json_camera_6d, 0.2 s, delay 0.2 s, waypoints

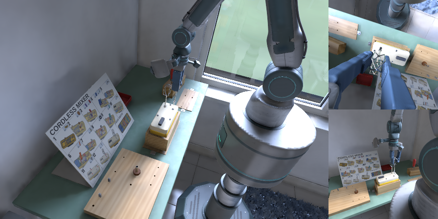R 52 -99 1047, -9 75 66, -33 60 -73, 26. Base. Camera 1661, 10 -75 -66
{"arm": {"position": [0.052, -0.099, 1.047], "rotation": [0.940, 0.285, -0.188, -0.328, 0.603, -0.727], "gripper": 0.026}, "base": [0.000, 0.000, 0.000]}

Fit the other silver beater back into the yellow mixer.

{"arm": {"position": [0.051, -0.094, 1.051], "rotation": [0.942, 0.283, -0.180, -0.321, 0.606, -0.728], "gripper": 0.000}, "base": [0.000, -0.001, 0.000]}
